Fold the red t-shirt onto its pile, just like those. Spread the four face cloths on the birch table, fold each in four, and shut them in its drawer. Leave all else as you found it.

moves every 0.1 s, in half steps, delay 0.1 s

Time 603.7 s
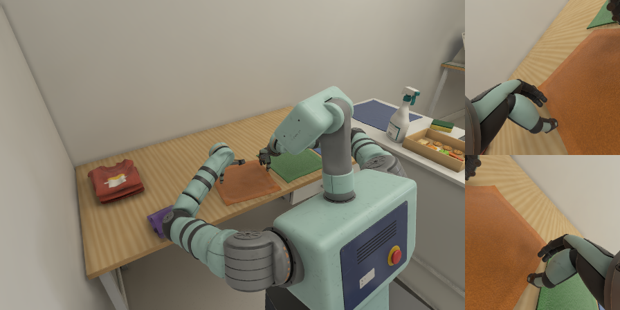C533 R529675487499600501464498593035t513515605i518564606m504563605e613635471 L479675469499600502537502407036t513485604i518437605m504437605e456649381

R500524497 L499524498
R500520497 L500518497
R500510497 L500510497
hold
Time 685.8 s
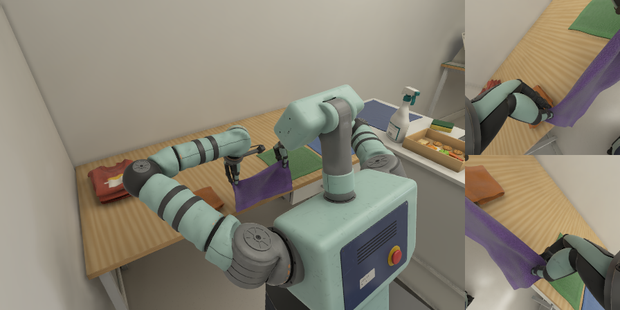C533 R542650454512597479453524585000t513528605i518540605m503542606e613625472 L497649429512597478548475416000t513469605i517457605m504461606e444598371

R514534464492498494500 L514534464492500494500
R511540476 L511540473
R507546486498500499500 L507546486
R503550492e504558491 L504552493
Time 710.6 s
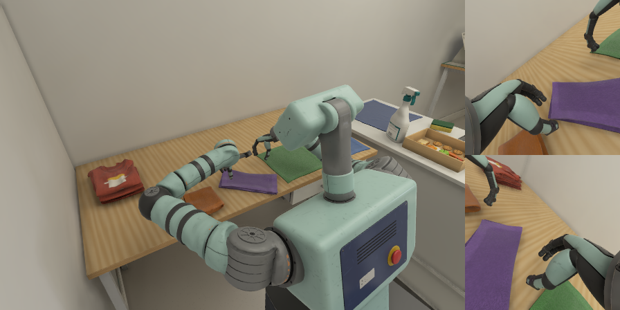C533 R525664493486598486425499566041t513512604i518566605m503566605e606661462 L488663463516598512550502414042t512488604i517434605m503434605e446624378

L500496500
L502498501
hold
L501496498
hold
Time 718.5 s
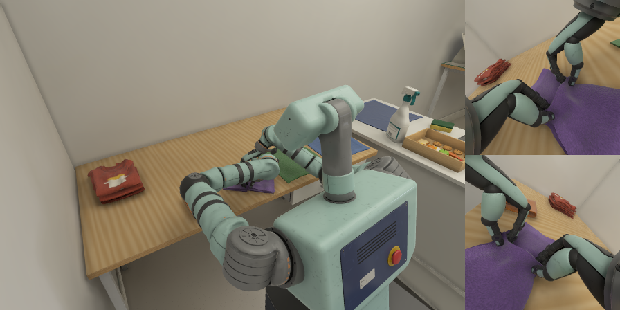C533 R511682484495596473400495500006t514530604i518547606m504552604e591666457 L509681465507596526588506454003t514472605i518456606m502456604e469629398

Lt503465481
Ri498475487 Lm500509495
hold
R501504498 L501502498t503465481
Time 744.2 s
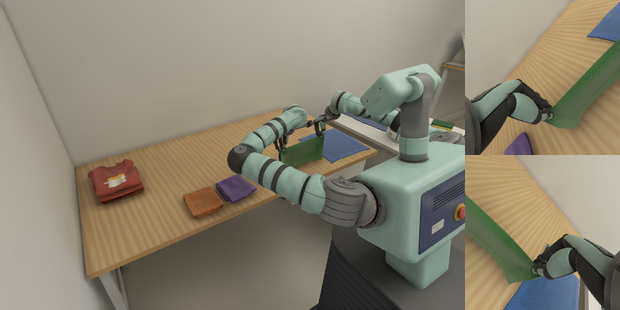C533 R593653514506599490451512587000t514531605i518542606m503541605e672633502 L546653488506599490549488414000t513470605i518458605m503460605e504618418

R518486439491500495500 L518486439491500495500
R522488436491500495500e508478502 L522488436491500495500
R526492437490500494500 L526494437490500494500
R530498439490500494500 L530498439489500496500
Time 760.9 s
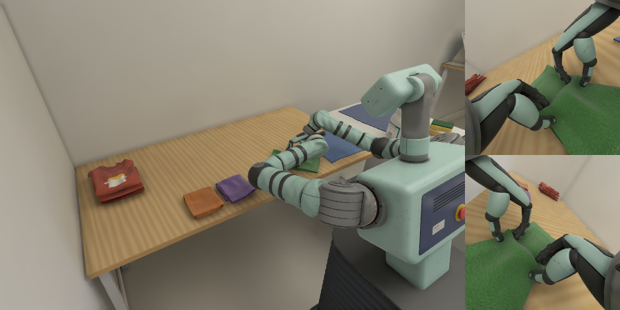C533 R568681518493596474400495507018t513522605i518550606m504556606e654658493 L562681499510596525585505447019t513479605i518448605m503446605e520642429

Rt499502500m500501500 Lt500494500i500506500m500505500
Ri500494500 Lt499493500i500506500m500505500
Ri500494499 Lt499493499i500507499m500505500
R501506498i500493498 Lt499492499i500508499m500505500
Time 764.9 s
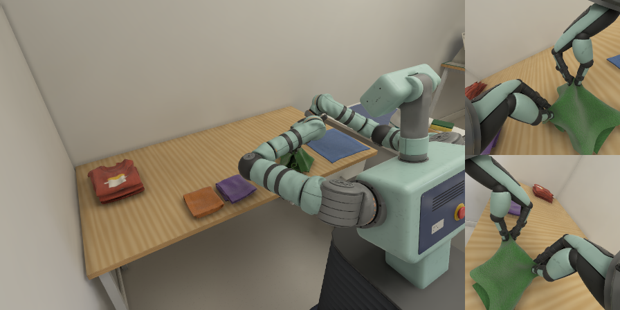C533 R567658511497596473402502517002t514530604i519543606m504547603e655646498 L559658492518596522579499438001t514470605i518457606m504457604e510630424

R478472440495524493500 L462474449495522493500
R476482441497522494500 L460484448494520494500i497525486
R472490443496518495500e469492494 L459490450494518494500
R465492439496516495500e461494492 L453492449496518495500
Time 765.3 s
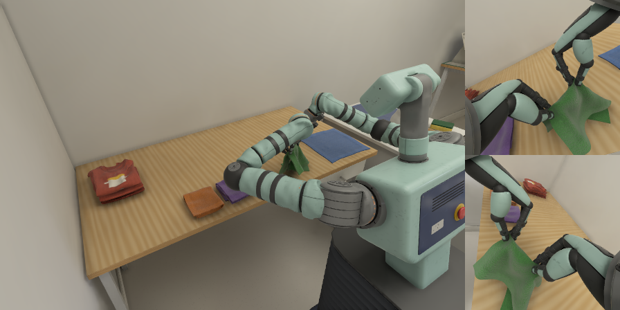C533 R562653498497596471406507534001t513531604i519543606m504547603e652640500 L550652481526595515567493426001t514470605i518457606m504457604e499630411

R460492436496516495500e455488491 L449492444496518495500
R456494435495518497500e450486491 L445494442496516495500e470516417
R458492436495518497500e449486488 L447494443496516495500
R464494437496516495500 L452496446496518495500
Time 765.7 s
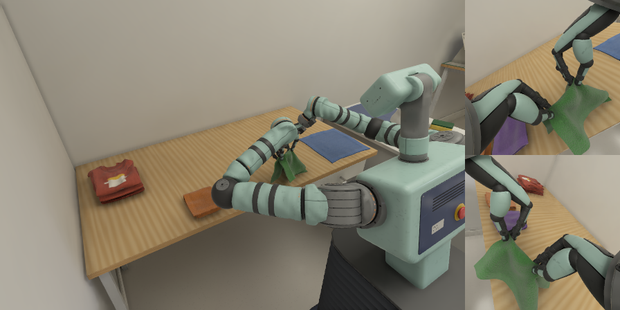C533 R553652484496595468412512546001t513531604i519543606m504547603e643637498 L539651469531595508556489418001t514470605i518457606m504457604e491632393

R471494441497516496500 L462496449495516497500
R483496445495516497500 L475496454495516497500
R497498448493516496500 L488496459493516496500
R514498450494516494500t505533482 L504500463491516495500
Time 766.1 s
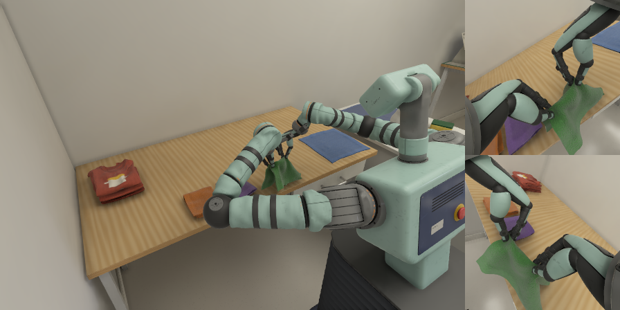C533 R546651471495594465419516556001t513531604i519542606m504547603e633633495 L530651457535594501544485412000t515470605i518457606m504458604e488631376

R524502452492516493500 L516502463490518492500
R533508449488516493500 L523508458489518491500
R535512446486516492500 L526514457488518493500e502508485
R529516456490514494500 L522516464490514494500
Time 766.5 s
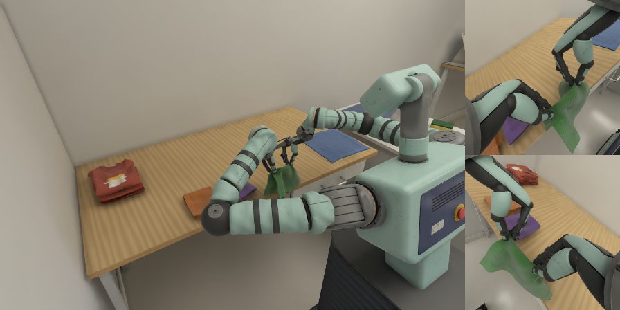C533 R550652459494591460428524565001t512531604i519542606m504547603e632629495 L533652448539591490532476408000t515470605i518457606m504458603e487630369

R519520469493508496500e499514497 L516520475491508495500
R512524482e500524496 L510526485
R507530492498500499500e502528497 L507530492
R505534496e505534496 L505534496
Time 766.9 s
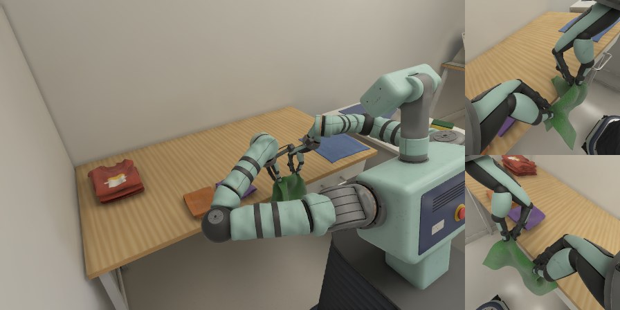C533 R554657452494589456433530568001t512531604i519542606m504547603e633631495 L536657442541589482524470408000t515470605i518457606m504458603e488633366

R504538497 L504538497
R503538499 L503536499
R504534500 L503534499
R503518499 L503518499
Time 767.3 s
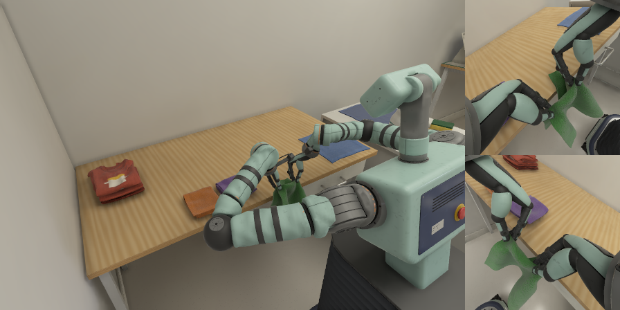C533 R554666451495589455433530568001t512531604i519542606m504547603e634638494 L536666441542589482524470408000t515470605i518457606m504458603e489638364

R503504499 L503504499
hold
hold
hold
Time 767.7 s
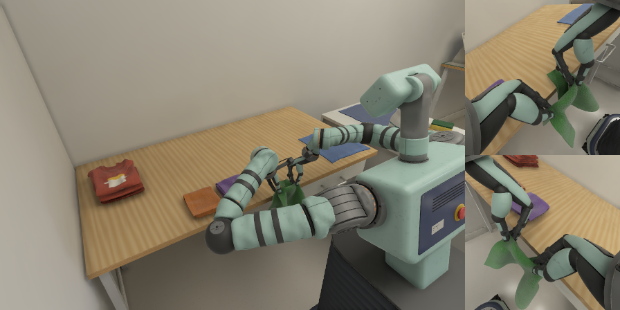C533 R554669451495589455433530568001t512531604i519542606m504547603e634640494 L536669441541589482524470408000t515470605i518457606m504458603e489640364

hold
R504496500
R506496501 L503496499
hold
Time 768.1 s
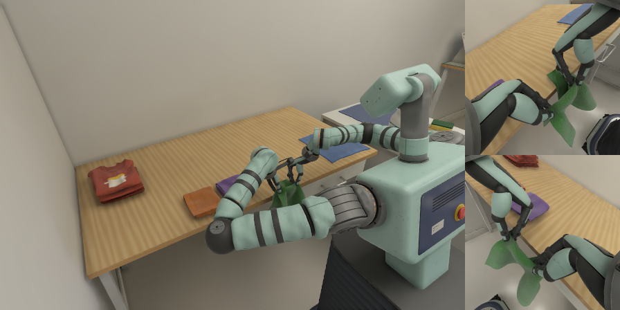C533 R554669452495589455433530568001t512531604i519542606m504547603e634640494 L536669441541589482524470408000t515470605i518457606m504458603e489640364

hold
hold
hold
hold
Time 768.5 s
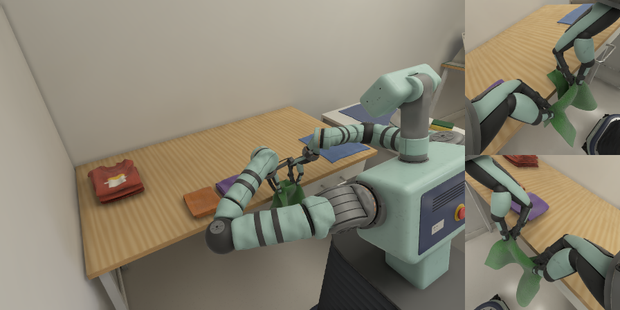C533 R555669452495589455433530568001t512531604i519542606m504547603e635640494 L536669441541589482524470408000t515470605i518457606m504458603e489640364

hold
hold
hold
hold
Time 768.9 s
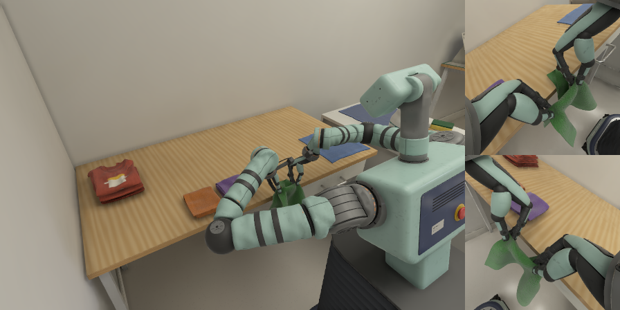C533 R555669452495589455433530568001t512531604i519542606m504547603e635640494 L536669441541589482524470408000t515470605i518457606m504458603e489640364

hold
hold
R507496492497500498500 L507496492498502499500
R510496485495500497500 L510496485495502497500
R513496480493500496500 L513496480491500495500
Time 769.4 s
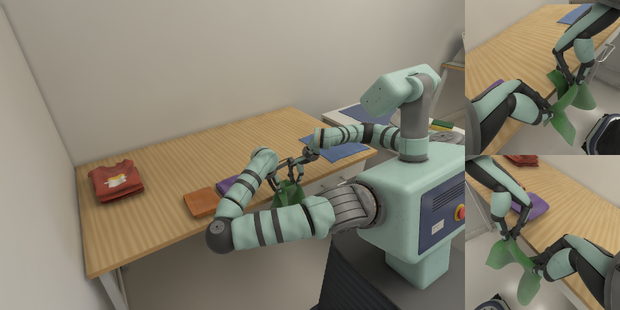C533 R555669451495589454434531568001t512531604i519542606m504547603e635640494 L537669441542589481524469408000t515470605i518457606m504458603e489640364

R516496475490500494500 L516496475491500495500e500498496
R517496473490500494500 L517496473490500494500
R518496471490500494500 L517496473488500493500
R518496471490500494500 L518496471490500494500
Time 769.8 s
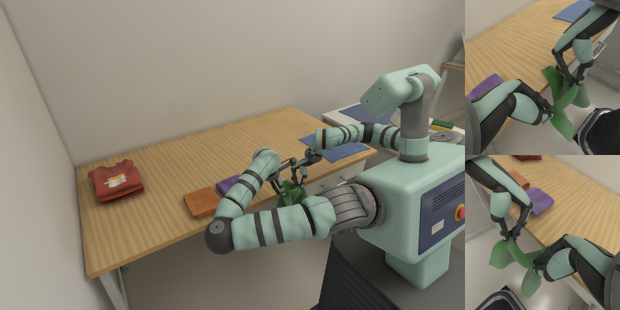C533 R558669446498586449435538566001t512531604i519542606m504547603e634639494 L540669436545586475522462410000t515470605i518457606m504458603e489638362

R517494473490500494500e497506496 L518496471490500494500
R516494472488500493500 L516496472489500496500
R515496474490500494500 L516496475489502496500
R514496478491500495500 L514496478491500495500
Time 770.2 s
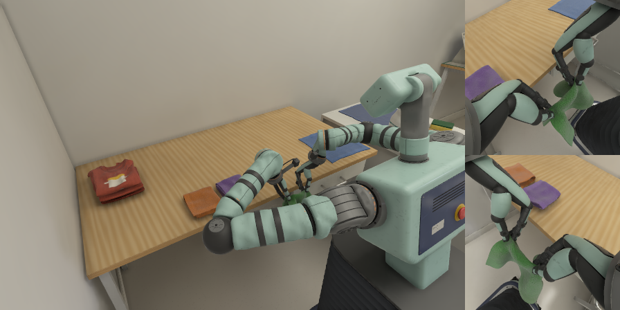C533 R561668439502581441437547562001t512531604i519542606m504547603e634640494 L543668429549581468521454414000t515470605i518457606m504458603e489635360

R511496483493500496500 L511496483493500496500
R508498490 L508496490
hold
hold
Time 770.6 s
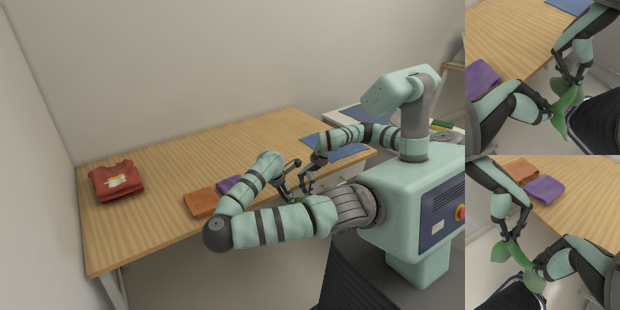C533 R563668436504578438439551560001t512531604i518542605m504547603e633639494 L546668426551578464519449416000t515470605i518457606m504458603e488633359

R503496499
hold
R500500504 L498502503
R495504513503500502500 L493506512503500502500
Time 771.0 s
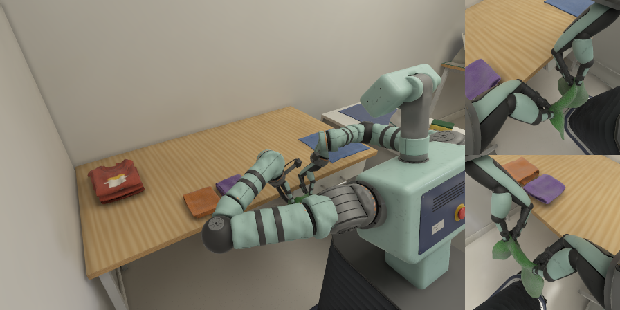C533 R563668436504578438439551560001t512531604i518542605m504547603e633639494 L546668426551578464519449416000t515470605i518457606m504458603e488633359

R491508520505500503500 L491508520505500503500
R489508524505500503500 L490510522505498503500
R488508525505500503500 L488510525505498503500e504528514
R487508527507500504500 L487508527507500504500e505530516
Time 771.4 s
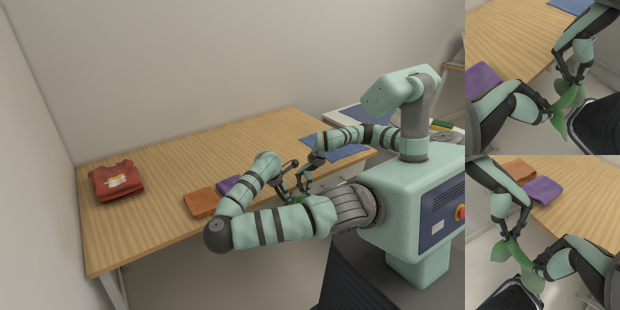C533 R561670440503580440438549561001t512531604i518542605m504547603e634641494 L543670430550580466520452415000t515470605i518457606m504458603e489636361

R484508528507500504500 L484508528507500504500
R483506531507500504500e502516497 L483506531505500503500
R482504536505500503500e502516497 L482504536507500504500
R481502538505500503500 L481502538506500506500
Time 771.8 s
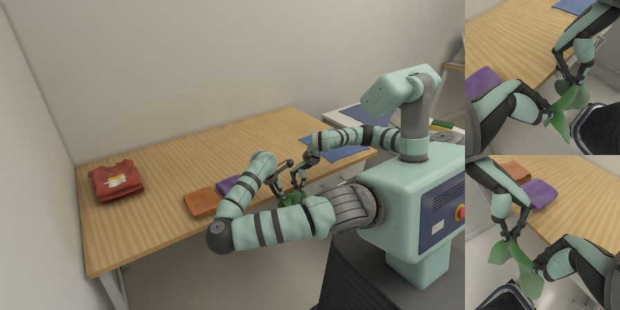C533 R557673447502583444437544564001t512531604i519542605m504547603e635643493 L539673437548582470521456413000t515470605i518457606m504458603e490641364

R481500538504500505500 L480502539504500505500
R480500539504500505500 L480500539505500503500
R479502541 L479500541
R478502540 L477502542
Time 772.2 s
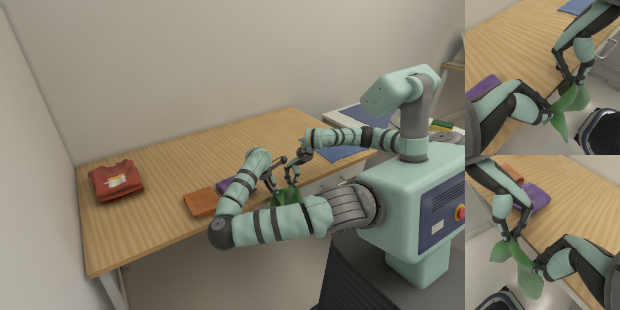C533 R552674456500585447436541565001t512531604i519542606m504547603e635644493 L534674446546584473522459411000t515470605i518457606m504458603e490644370

R477502542502500501500 L477502542e508520534
R477502545 L479502541
R478502543 L478502543
R479502541500500500500 L478502543
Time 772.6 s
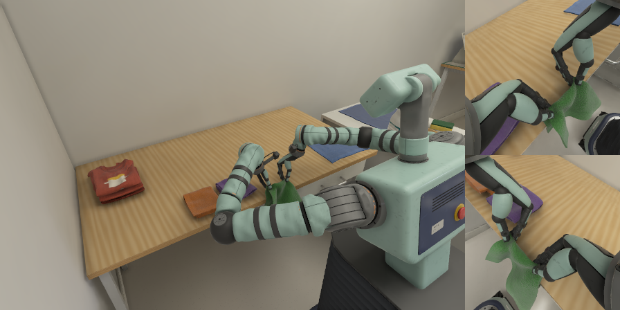C533 R546675466500585447435540565001t512531604i519542606m504547603e633644492 L529675456546585473522460411000t515470605i518457606m504458603e491647377

R479502541498500499500 L479502541498498499500
R478502543497502498500 L479502541
R479500541 L478500540498500499500
R480500539499500502500 L479500538
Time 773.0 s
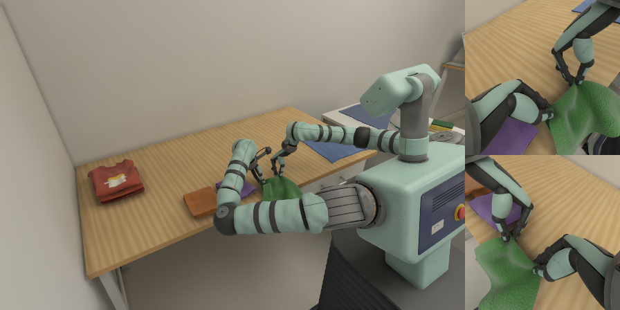C533 R541676475501584445436543564001t512531604i519542605m504547603e629643490 L523677465547584472522458412000t515470605i518457606m504458603e493647386

R481500538 L481500538499500502500
R482500536500500500500 L482498536
R483498534 L483498534
R484498530 L483500531
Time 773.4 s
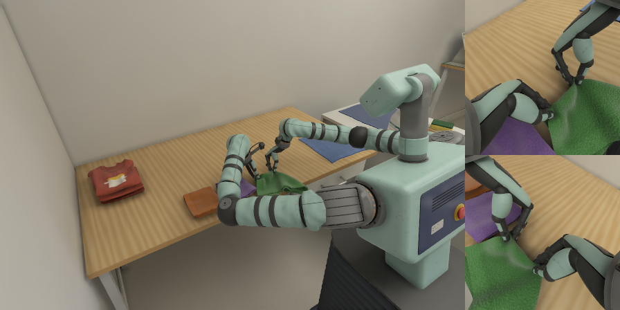C533 R536677484501583444436543564001t512531604i519542605m504547603e625642488 L518677474547583471521457412000t515470605i518457606m504458603e495647394

R486498529 L484500528e518508533
R487498527 L487498527
R489498524 L489498524
R491498520 L491498520
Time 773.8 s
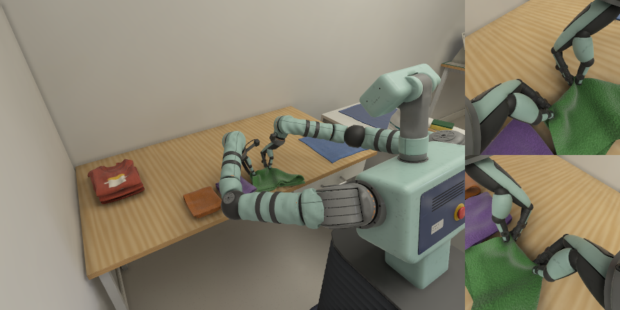C533 R532678491501583444436543564001t512531604i519542605m504547603e620639485 L514678481547583471521457412000t515470605i518457606m504458603e499647401

R495496513 L495496513
hold
hold
hold
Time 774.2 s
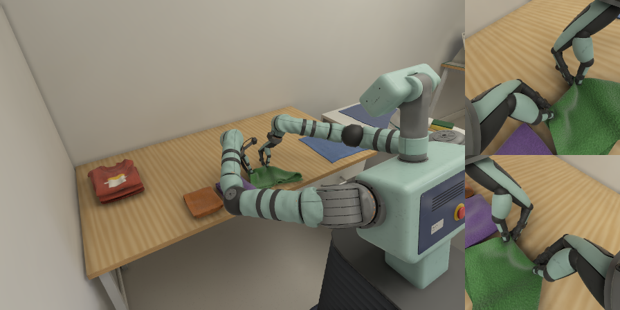C533 R530678494501583445436543564001t512531604i519542605m504547603e617637483 L512678484547583471522457412000t515470605i518457606m504458603e500647404

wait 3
L503496499
hold
hold
R505494498t505531484i496476486
R504494500t503518492i498489494m499501500
R504494500t501496500i499509500m499511502
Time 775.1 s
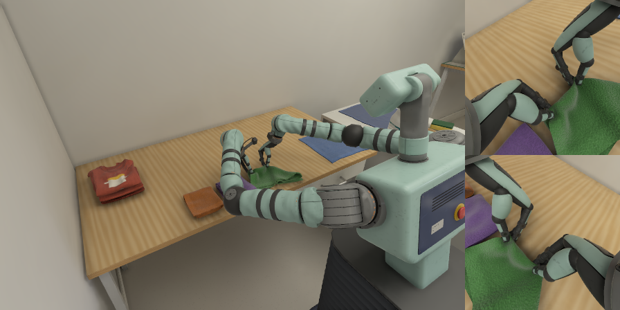C533 R530678494501583445436543564001t512531604i518542605m504547603e617637484 L512678484547583471522457412000t515470605i518457606m504458603e500647404

R504492500t501483500i500520500m499516502
R503492502t501481501i499520500m500516502
R503492502i499518499m500510501
R503492502t500493500i500508499m500504500
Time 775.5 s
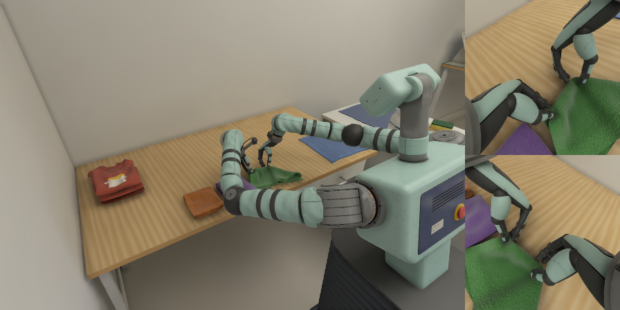C533 R530677495501583445436543564027t513520604i518557606m503561605e617636484 L512678484547583471522457412000t515470605i518457606m504458603e500647404

R503492502t500499500i500503500
R504492500m500499500
R504492500
Ri500499500
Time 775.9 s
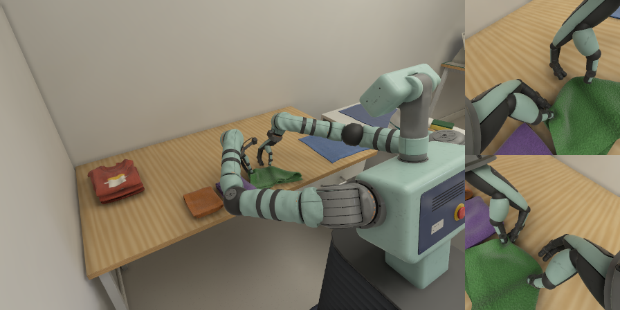C533 R530676496501583445436543564039t513514605i518565605m503565605e617636484 L512678484547583471522457412000t515470605i518457606m504458603e500647404

hold
hold
R508484502503502502500 L503490499
R513470505505502503500 L503484499502500501500
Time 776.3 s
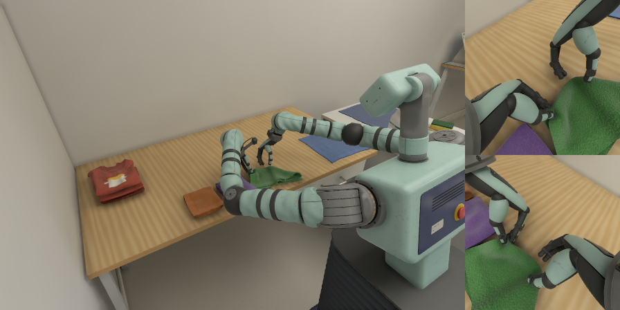C533 R530675496501584445436543564038t513514605i518565605m503564605e617635484 L512678484547583471522457412000t515470605i518457606m504458603e500647404

R517464507506502506500 L503480499503500502500
R518464508506504506500 L504478497503500502500
R520464509507504504500 L505476498503500502500
R522466510509502505500 L504474500503500502500
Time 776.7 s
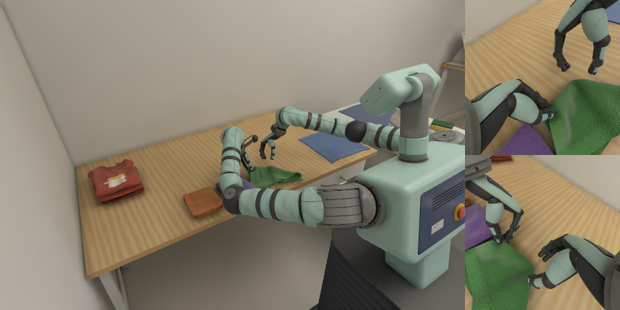C533 R533668498496586449437537568038t513514605i518565605m503564605e622635488 L513674484546585473522459411000t515470605i518457606m504458603e499645403

R525472512509502505500 L504472500505500503500
R532476513508502502500 L507468499505498503500
R538478514508504502500 L510464499507498504500
R542478514509504505500 L513462498509498505500
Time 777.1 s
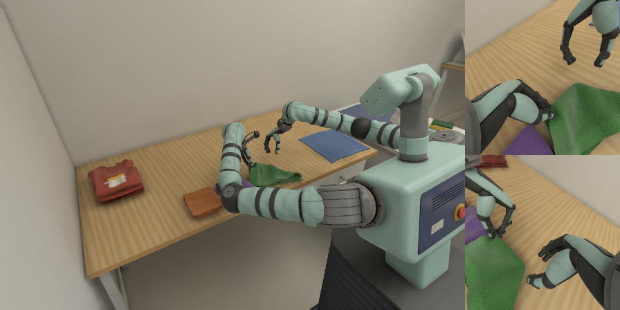C533 R539663501493589456437531571038t513514605i518565605m503564605e628634492 L513668485544586477524463410000t515470605i518457606m504458604e498643403

R547478515510502503500 L515458497509498505500
R550480516508502502500 L518454496510498506500
R556482519508504502500 L520452497510498506500
R557482520511504501500 L522450498510496506500
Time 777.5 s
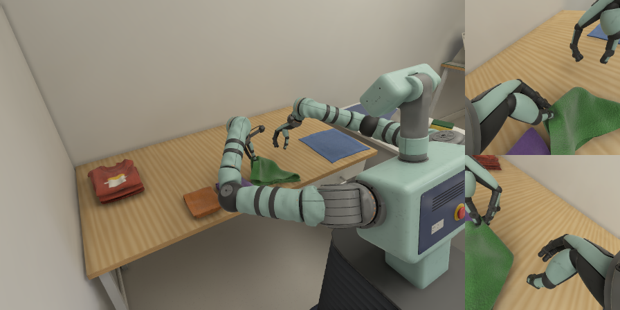C533 R549659506489592462438524575038t513514605i518565605m503564605e639634497 L516660484541590484527472408000t515470605i518457606m504458604e496640401

R559484521511502501500 L522450498512496507500
R564484522509502500500 L523450499512496507500
R564486522509504500500e552508509 L524448502510496506500
R561490522509504500500 L525450505510496508500
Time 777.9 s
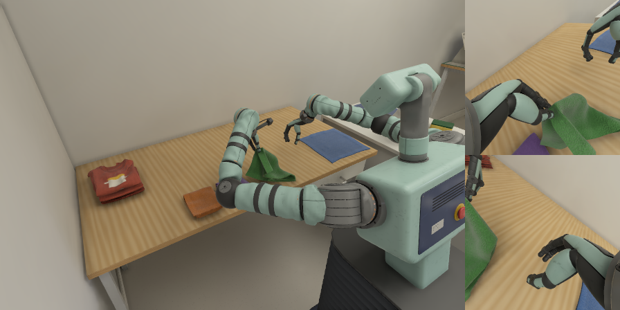C533 R562656511487595471440516578038t513514605i518565605m503564605e652633501 L521649485536593493531481407000t515470605i518456606m504458604e495636400

R560492524507502499500 L527452508508496507500e508484523
R562492525506502501500 L528450511507496504500
R564494524506504501500 L531450515507498504500
R566494525507504499500 L536450518507498504500
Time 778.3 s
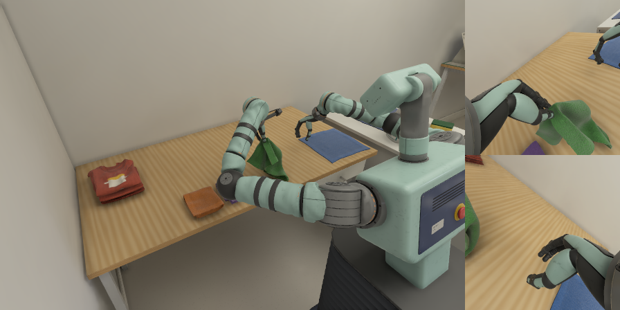C533 R576655517486596476442511581038t513514605i518565605m503564605e665634502 L526639488532595500534488407000t515470605i518456606m504457604e496631404

R567494528505504498500 L541448521507496504500
R567494528505504498500 L545448523506496506500
R563494526505504498500 L545450525507496504500
R562496525505504498500 L547454526507496504500
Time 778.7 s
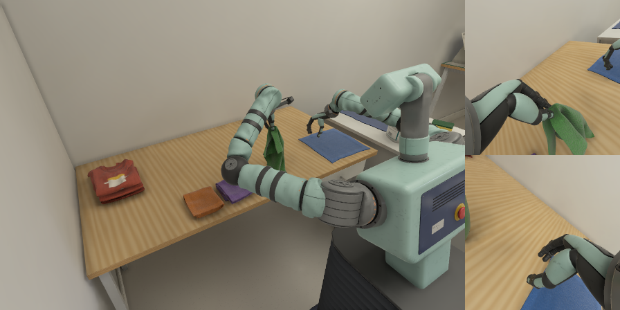C533 R590655523485597482445507583038t513514605i518565605m503564605e679634501 L535628493529596505537494407000t515469605i518456606m504457604e499623411

R557496525505504498500 L550458525507496504500
R554494523504504500500 L549462527505496503500e537480545
R547494519504504500500 L547470526503496502500
R541498516 L547478526503496502500
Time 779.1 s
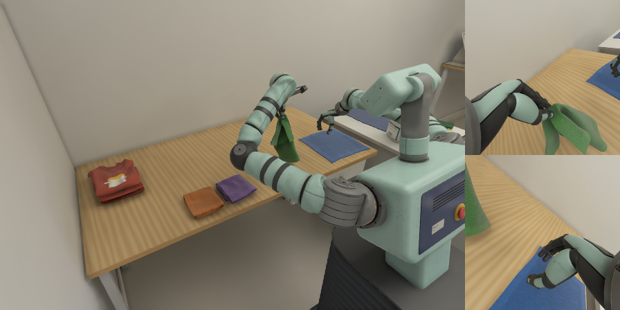C533 R603654529485598486447504585038t513514605i518565605m503564605e690632498 L546620500526596510540498408000t514469605i518456606m504457604e506616420

R536496513503502499500 L545482523503496502500
R531496510504502500500 L543484522504496500500
R527496508504502500500 L543488522505496498500
R526496510503502499500 L543490522505496498500
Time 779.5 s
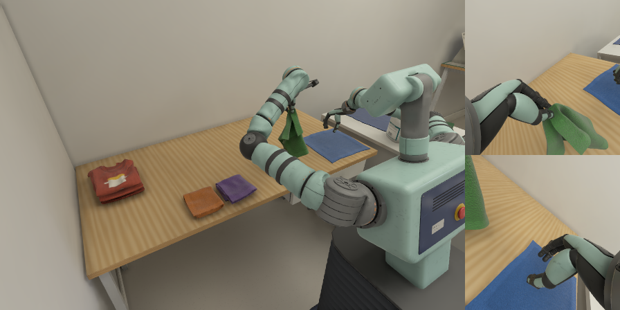C533 R610654533485598489448502586038t513514605i518565605m503564605e697631495 L556617506525596512543501409000t514469605i518456606m504457604e513612428

R523496508 L542490523503496499500
R521498507502502501500e508508493 L542490523503496499500
R519498506503502499500 L541490521504496497500
R518496505 L539492520504496497500
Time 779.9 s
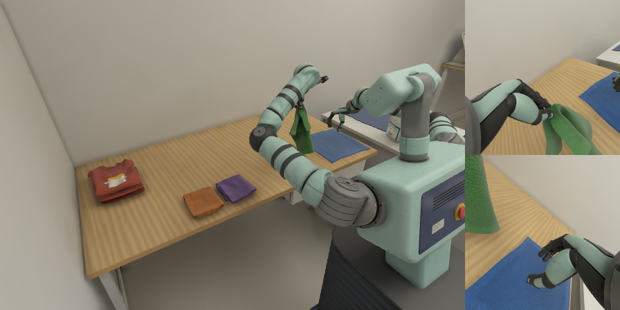C533 R616654535484598490450501586038t513514605i518565605m503564605e701631493 L566615512525596515545502411000t514469605i518456606m504457604e521609433

R514496503 L538494519504498497500
R511496504502502501500 L535494519504498497500
R510496503 L532494516504498497500
R509496500 L531496515504496497500
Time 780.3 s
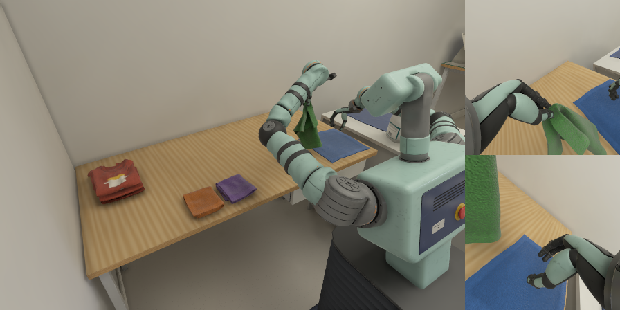C533 R619654537484598491451500587038t513514605i518565605m503564605e704631492 L574614517527595517547503412000t514469605i518456606m504457604e529607437

R505496498 L529496514
R504496497 L525496512504498497500
R503496499 L513496505
L503496499
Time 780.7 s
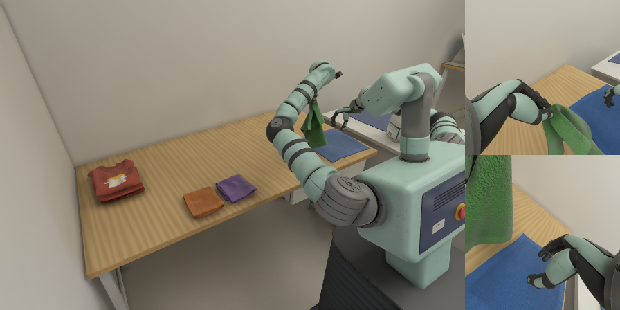C533 R620654537484598491450500587038t513514605i518565605m503564605e705630491 L581614521528594520549504413000t514469605i518456606m504457604e535606440

hold
hold
hold
hold
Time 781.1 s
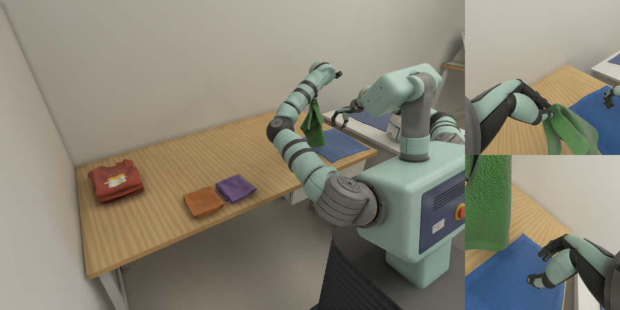C533 R620654538484598491450500587038t513514605i518565605m503564605e705630491 L581614521528594520549504413000t514469605i518456606m504457604e536606440

R497496496 L498496495
R496496495 L498496492
hold
hold
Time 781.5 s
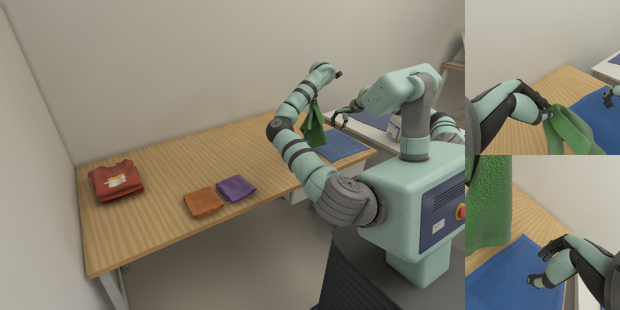C533 R620654537484598491451500587038t513514605i518565605m503564605e705630492 L580614521528594520549504413000t514469605i518456606m504457604e535606440

hold
hold
hold
hold
